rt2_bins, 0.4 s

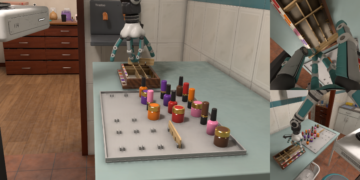R 470 350 120, 8 2 -100, 33 -94 1, 2, tips 0 -7 145, 91 -30 145, 6 8 148, -6 8 147, -89 -29 145. Base. Camera 569 -847 394, -7 94 -33, 100 9 3

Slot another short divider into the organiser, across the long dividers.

0 120 162 109 129 129 110 255 128 128 128 128 128 128 129 129 129 129 127 128 128 128 128 128 128 128
